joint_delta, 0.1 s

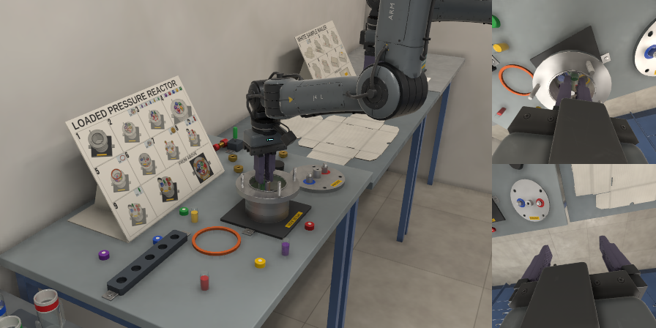R joints -40 12 -7 138 31 -98 -18, 200 -270 1100, 0 0 -100, 0 -100 0, 94. L joints -6 6 -22 87 -16 -78 1, 342 122 917, 0 0 -100, -61 -79 0, 15. Torso joints 726. Base. Camera -163 1182 1510, 42 -80 -43, -88 -47 1

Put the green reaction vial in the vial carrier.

L508503491475506521501495 B500500500
